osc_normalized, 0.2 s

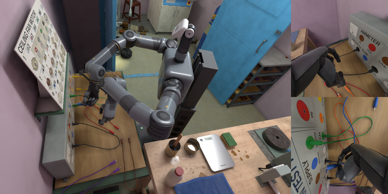R 553 260 158, 24 91 -35, -15 -32 -94, 0, tips 17 34 108, 24 50 109, 6 45 63, -14 43 57. L 439 327 171, 47 -5 -88, 31 -92 22, 18, tips 17 -22 108, 26 -70 109, 6 -44 75, -13 -40 67. Base. Camera 258 825 951, -5 -67 -74, -98 -9 16

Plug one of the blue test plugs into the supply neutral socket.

[0.083, 0.018, -0.046, -0.041, 0.107, -0.064, 0.99, 0.000, 0.000, 0.000, 0.000, 0.000, 0.000, 0.000, 0.000, 0.000, 0.000, 0.000, 0.000, 0.000, 0.000, 0.000, 0.000, 0.000, 0.000, 0.62, 0.000, 0.000, 0.000, 0.000, 0.000, 0.000, 0.000, 0.000, 0.000, 0.000, 0.000, 0.000, 0.000, 0.000, 0.000]
